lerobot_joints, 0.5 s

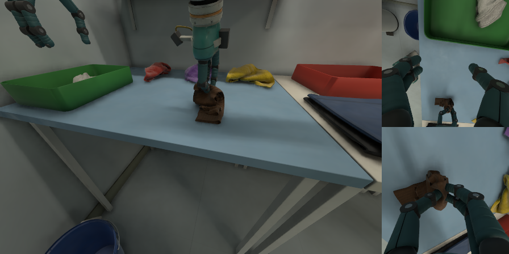R joints 132 57 -122 115 -99 63 -53, 508 -201 66, 27 -25 -93, 69 -63 36, 3, tips 0 -15 146, 12 6 147, -12 5 148. L joints 111 40 -66 55 -92 99 10, 640 126 176, 1 0 -100, 87 -50 0, 90, tips 0 54 145, 12 -53 147, -12 -53 147. Torso joints 413. Base. Head -20 35. Camera 182 -30 179, 77 -28 -58, -34 -94 0
{"right_j1.pos": 132.4, "right_j2.pos": 56.9, "right_j3.pos": -122.0, "right_j4.pos": 114.6, "right_j5.pos": -99.4, "right_j6.pos": 62.9, "right_j7.pos": -52.8, "right_grip.pos": 3, "right_thumb_x.pos": 0.0, "right_thumb_y.pos": -14.6, "right_thumb_z.pos": 145.5, "right_index_x.pos": 11.5, "right_index_y.pos": 6.4, "right_index_z.pos": 147.5, "right_middle_x.pos": -11.5, "right_middle_y.pos": 5.2, "right_middle_z.pos": 147.7, "left_j1.pos": 111.3, "left_j2.pos": 39.6, "left_j3.pos": -66.3, "left_j4.pos": 55.3, "left_j5.pos": -91.9, "left_j6.pos": 98.7, "left_j7.pos": 10.3, "left_grip.pos": 71, "left_thumb_x.pos": 0.0, "left_thumb_y.pos": 54.1, "left_thumb_z.pos": 145.4, "left_index_x.pos": 11.5, "left_index_y.pos": -53.0, "left_index_z.pos": 146.8, "left_middle_x.pos": -11.5, "left_middle_y.pos": -52.5, "left_middle_z.pos": 146.6, "t1.pos": 412.9, "forward.pos": 0.0, "left.pos": 0.0, "turn_left.pos": 0.0, "pan.pos": -20.0, "tilt.pos": 35.5}

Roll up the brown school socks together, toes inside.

{"right_j1.pos": 136.0, "right_j2.pos": 50.2, "right_j3.pos": -125.1, "right_j4.pos": 123.7, "right_j5.pos": -111.0, "right_j6.pos": 69.7, "right_j7.pos": -36.6, "right_grip.pos": 0, "right_thumb_x.pos": 0.0, "right_thumb_y.pos": -7.1, "right_thumb_z.pos": 142.8, "right_index_x.pos": 11.5, "right_index_y.pos": -0.8, "right_index_z.pos": 144.4, "right_middle_x.pos": -11.5, "right_middle_y.pos": -2.8, "right_middle_z.pos": 144.2, "left_j1.pos": 111.9, "left_j2.pos": 39.9, "left_j3.pos": -66.1, "left_j4.pos": 55.7, "left_j5.pos": -91.8, "left_j6.pos": 99.1, "left_j7.pos": 10.5, "left_grip.pos": 72, "left_thumb_x.pos": 0.0, "left_thumb_y.pos": 54.4, "left_thumb_z.pos": 145.4, "left_index_x.pos": 11.5, "left_index_y.pos": -53.5, "left_index_z.pos": 146.7, "left_middle_x.pos": -11.5, "left_middle_y.pos": -52.9, "left_middle_z.pos": 146.6, "t1.pos": 409.9, "forward.pos": 0.1, "left.pos": 0.0, "turn_left.pos": 0.0, "pan.pos": -20.0, "tilt.pos": 35.4}
